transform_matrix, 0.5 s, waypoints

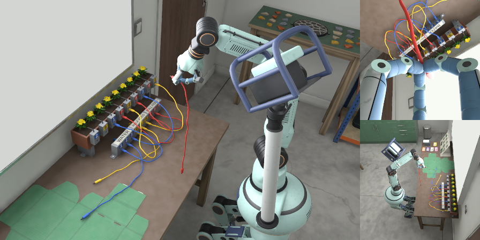R 363 112 503, 34 -7 -94, 90 32 30, 0, tips 0 -2 133, 9 8 133, -8 4 132. Base. Camera -55 1090 1228, 29 -70 -65, -89 -44 8
matrix: -0.277 0.900 0.336 0.363 0.946 0.317 -0.069 0.112 -0.168 0.298 -0.939 0.503; gripper: 0.000; thumb: 0.000 -0.002 0.133; index: 0.009 0.008 0.133; middle: -0.008 0.004 0.132
base: 0.000 0.000 0.000

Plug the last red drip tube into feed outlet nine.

matrix: -0.277 0.900 0.335 0.363 0.946 0.317 -0.069 0.112 -0.168 0.298 -0.940 0.503; gripper: 0.003; thumb: 0.000 0.011 0.122; index: -0.008 -0.004 0.118; middle: 0.007 -0.004 0.119
base: 0.000 0.000 0.001
